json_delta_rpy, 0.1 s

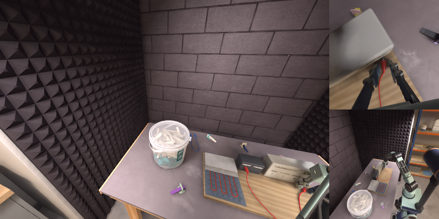R 470 -450 45, 23 -8 -97, -29 -96 1, 32. Base. Camera 7 159 658, 84 23 -49, 26 -96 0

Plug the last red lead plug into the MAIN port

{"arm": {"grip": 0.00}}
